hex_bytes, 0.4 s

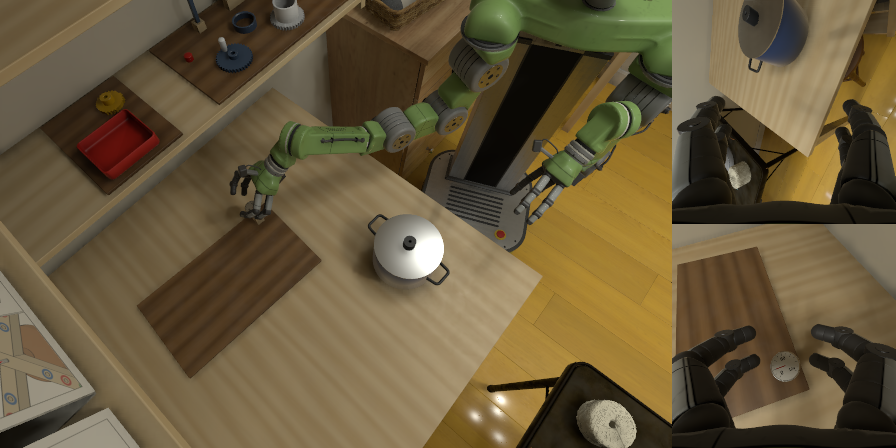R -290 949 492, -66 67 -33, -44 0 90, 57, tips 18 -37 137, 18 36 137, -18 37 136, -18 -37 137. L 424 881 444, -57 70 -42, 30 66 69, 126, tips 18 74 147, 18 -74 147, -18 -74 147, -18 74 147. Base. Camera 1079, -3 91 41, 100 4 0

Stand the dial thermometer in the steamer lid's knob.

6C37FA9248058147F6B7780089F7AD80075F7AB80075E7AB8008A77B2800800800800800800000800800800800800800800800800800800800800800800
